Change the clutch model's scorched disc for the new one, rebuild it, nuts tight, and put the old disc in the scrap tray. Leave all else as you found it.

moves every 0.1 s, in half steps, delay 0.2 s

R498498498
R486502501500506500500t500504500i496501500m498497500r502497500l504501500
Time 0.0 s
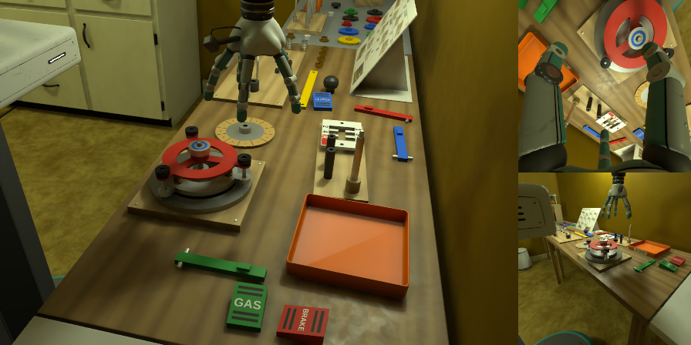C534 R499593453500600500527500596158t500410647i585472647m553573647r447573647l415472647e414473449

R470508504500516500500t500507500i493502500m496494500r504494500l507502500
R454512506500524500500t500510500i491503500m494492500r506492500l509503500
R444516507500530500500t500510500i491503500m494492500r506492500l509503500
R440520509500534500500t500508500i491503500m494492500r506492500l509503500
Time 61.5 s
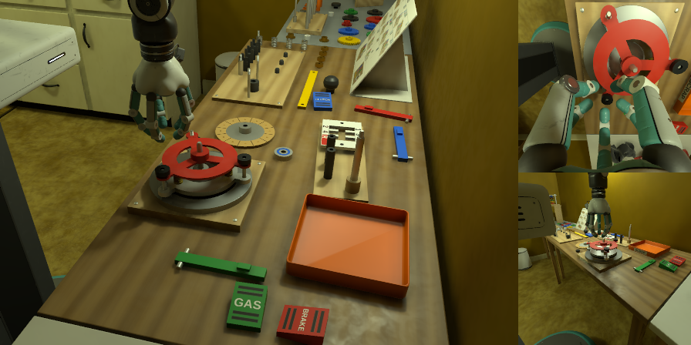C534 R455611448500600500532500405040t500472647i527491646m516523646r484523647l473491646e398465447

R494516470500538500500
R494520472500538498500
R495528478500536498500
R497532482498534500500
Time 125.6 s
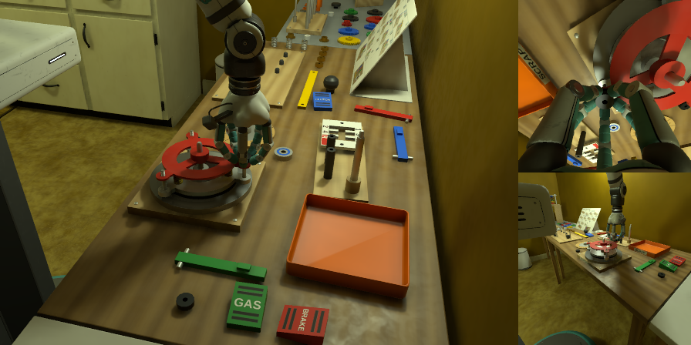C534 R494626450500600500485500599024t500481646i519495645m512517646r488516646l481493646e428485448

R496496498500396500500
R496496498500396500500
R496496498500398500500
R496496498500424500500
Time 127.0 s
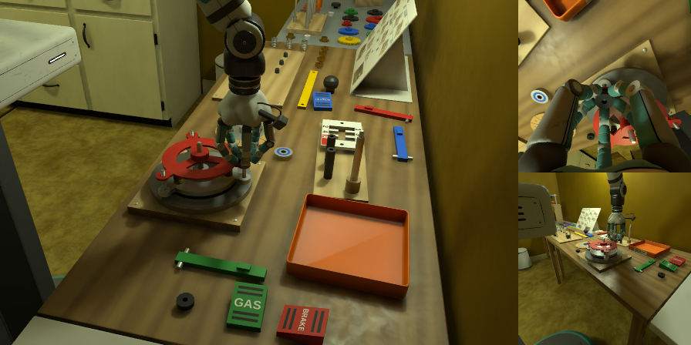C534 R494626450500600500402500521027t500479647i520495646m513518646r487518647l479492647e428485448

R498498498500596500500t500497499i503499500m502503500r497503499l497499499
R498498498500604500500r498502500l497499500
R498498500500604500500t500498500m500500501
R498498500500604500500t500499501i501499501m500500501l499500501
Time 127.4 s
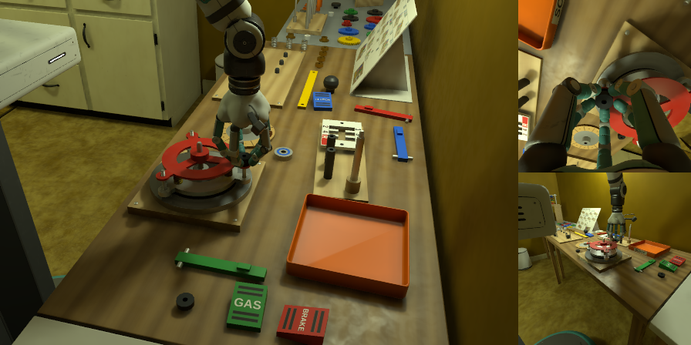C534 R494626450500600500443500582033t500476645i522494645m514521646r485520646l477491646e428485448

R498498498500604500500t500499501i501499501m501500501
R498498498500604498500i502498500
R498498498500604498500t500499500i501499500r500501500
R498498500500604500500l499501500
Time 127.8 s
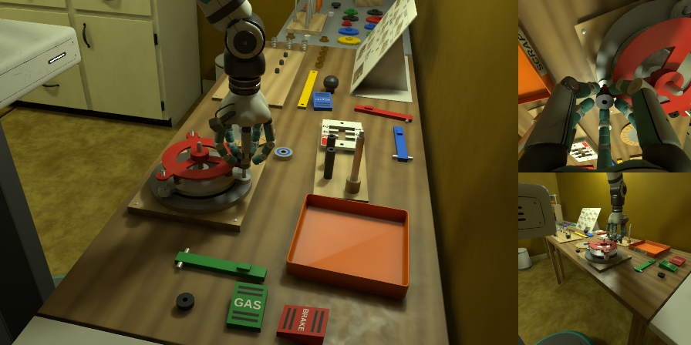C534 R494626450500600500509500600034t500475646i524493646m515520647r485520646l476491646e428485448

R498498500502604500500
R498498498502602500500
R498498498500604500500
R498498498500604500500
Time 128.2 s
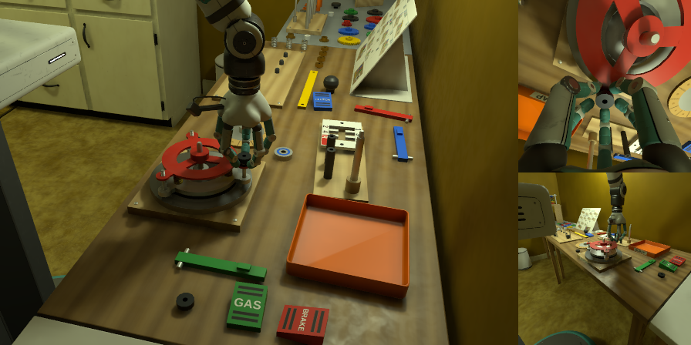C534 R494626450500600500577500563035t500474646i524492646m515520647r485521646l475492646e428485448

R498498500500604500500
R496498498500604500500
R496498498500604500500
R498498498500604500500
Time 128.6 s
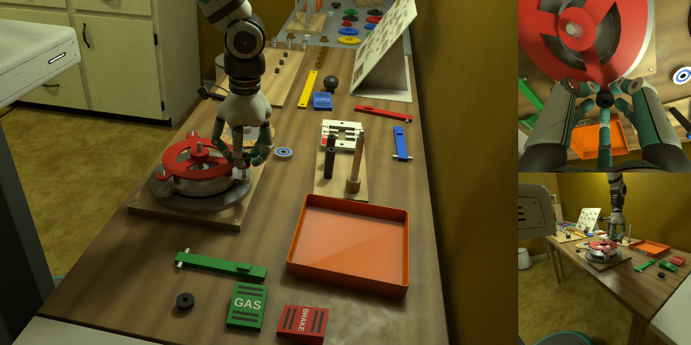C534 R494626450500600500599500489035t500474646i524492646m515520647r485521646l475492646e428485448

R498498498500602500500
R498498498500602498500
R498496498500604498500
R498496500502604500500
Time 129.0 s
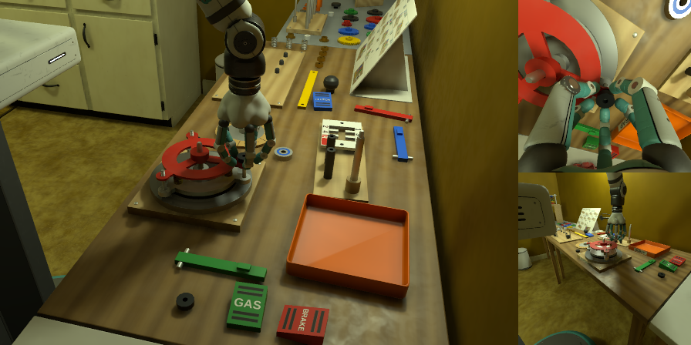C534 R494626450500600500562500421035t500474646i524492646m515520647r485521646l475492646e428485448

R498498500502604500500
R498500498500604500500
R498498498500604500500
R498498498500604500500
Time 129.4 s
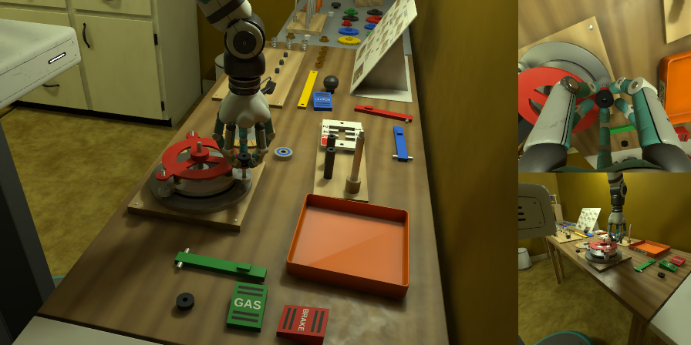C534 R494626450500600500477500403035t500474646i524492646m515520647r485521646l475492646e428485448

R498498498500604500500
R498498500500602500500
R498498500500602500500
R498498498500590500500
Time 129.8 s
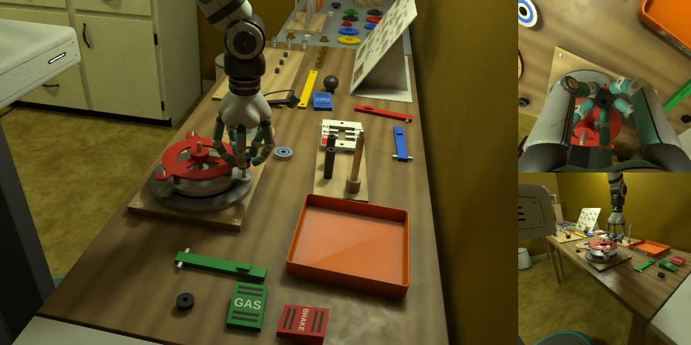C534 R494626450500600500420500440035t500474646i524492646m515520647r485521646l475492646e428485448

R498498498500552500500
hold
hold
Rm499499500
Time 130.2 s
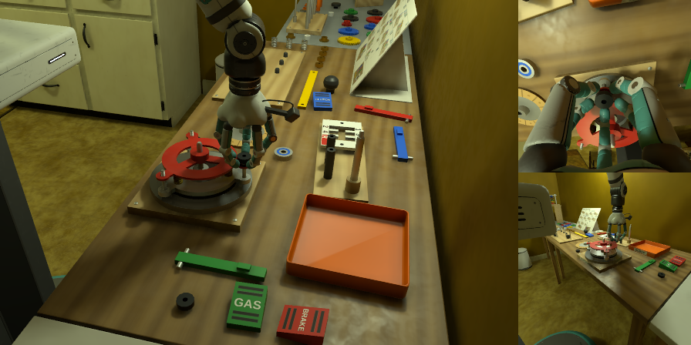C534 R494626450500600500402500478035t500474646i524492646m515520647r485521646l475492646e428485448

R498498498500498498500t500504500i497501500m497496500r502497500l504501500
R498498498500494498500i496501500r502496500
R496496498500486500500t500504500m497495499r502496500l505501500
R496498500500452500500t500504500i496501500r503496500l505501500
R498498500500416500500t500499500i496501500m498498500r503496500
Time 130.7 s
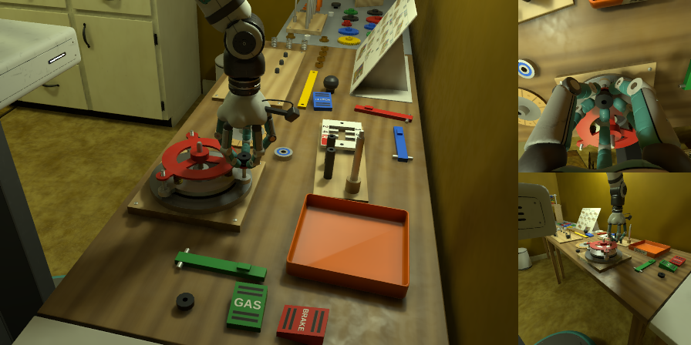C534 R494626450500600500404500473028t500478647i521493646m512517647r487518647l478493647e428485448

R498498498500400500500t500503498i496501498m497495497r503497498l504502497
R498498498500396500500t500508496i492503495m493490494r505493494l509504494
R498498498500396500500t500512494i487504492m491486491r508489492l513506492
R498498498500396500500i488504493
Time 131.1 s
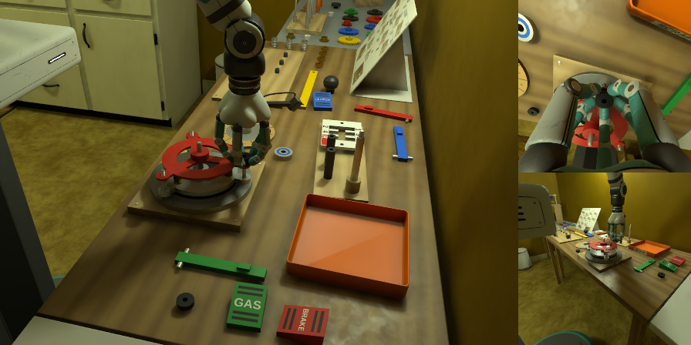C534 R494626450500600500437500423026t500478646i519494646m511516647r488516646l480493646e428485448

R496496498500396500500m493486492r507490494l512506493
R496496498500396500500t500510495i489503494
R496496498500396500500l512507493
R496496498500396500500
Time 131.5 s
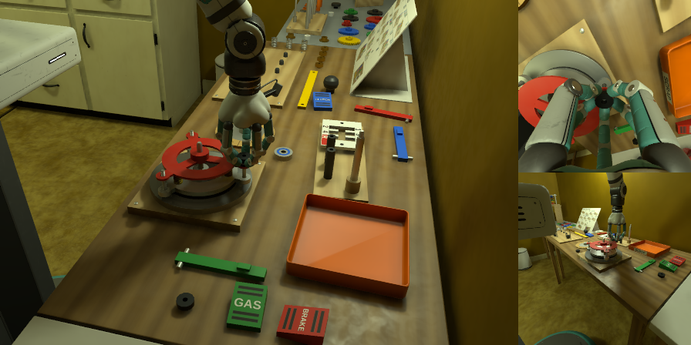C534 R494626450500600500511500401024t500479646i519494645m511516646r488516645l481493646e428485448

R496496498500396500500
R496496498500396500500
R496496498500396500500
R496496498500396500500
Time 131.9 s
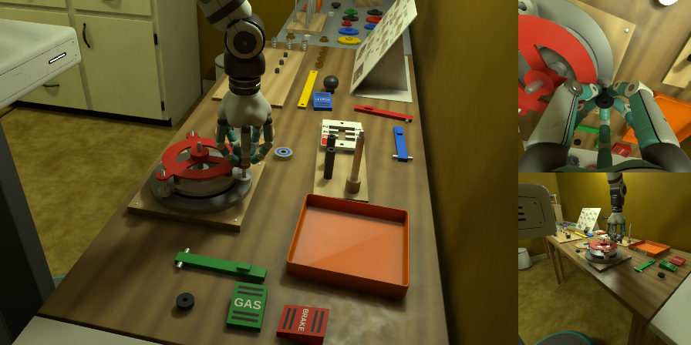C534 R494626450500600500579500438024t500479646i519494645m511516646r489516645l481493646e428485448

R496496498500396500500
R496496496500396500500
R496496496500396500500
R498496498500396500500
